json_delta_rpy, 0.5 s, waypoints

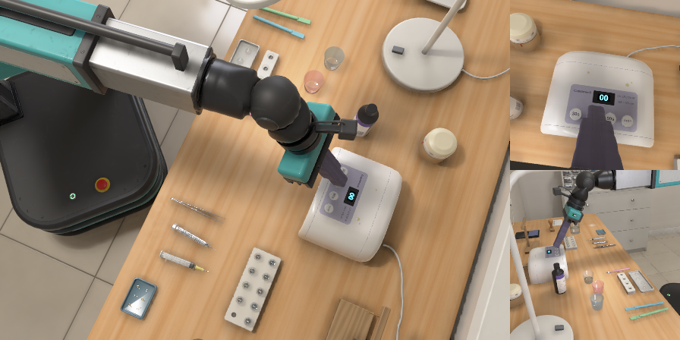R 560 598 119, 36 36 -86, 71 -71 0, 0. Camera 687 386 944, -24 9 -97, 37 93 -1

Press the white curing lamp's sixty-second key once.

{"arm": {"position": {"x": 6.1, "y": 7.4, "z": -2.1}, "rotation": {"roll": -0.6, "pitch": 0.4, "yaw": 0.0}}}
